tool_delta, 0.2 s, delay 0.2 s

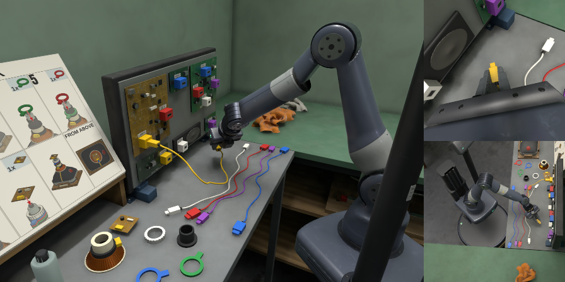R 21 488 968, -25 76 60, 93 0 38, 18. Camera 552, 0 44 90, 100 0 0

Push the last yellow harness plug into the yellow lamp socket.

R472434460521500475483
